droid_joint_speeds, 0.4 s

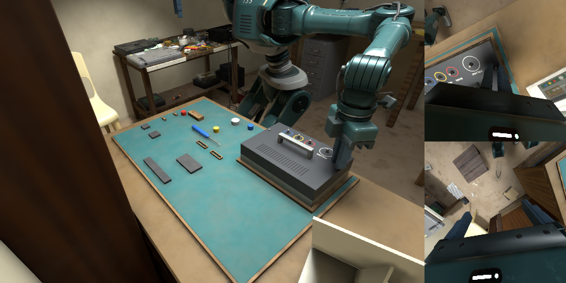R joints 139 52 -109 114 -55 97 -121, 357 -215 307, 0 0 -100, 0 100 0, 110. L joints 85 122 -91 85 -87 84 131, 134 699 91, 1 0 -100, 20 98 1, 11. Torso joints 358. Base. Camera 501 1058 477, -16 -80 -58, -97 24 -6

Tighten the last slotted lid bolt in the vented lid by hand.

[0.00, 0.00, 0.00, 0.00, 0.00, 0.00, 0.00, 0.00, 0.03, 0.00, -0.01, 0.01, -0.03, 0.01, 0.59, 0.98, 0.001, 0.000, 0.000, 0.000]
